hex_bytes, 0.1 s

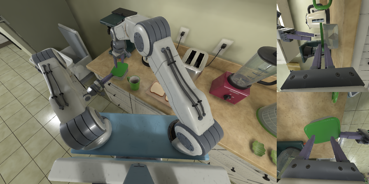R -146 498 550, -16 98 14, -66 0 -75, 54. L -216 563 494, 64 -3 76, 4 100 1, 8. Camera 621, 0 86 51, 100 0 0

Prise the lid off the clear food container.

80080080080080080051B75F7BC7A57F3801801FFE
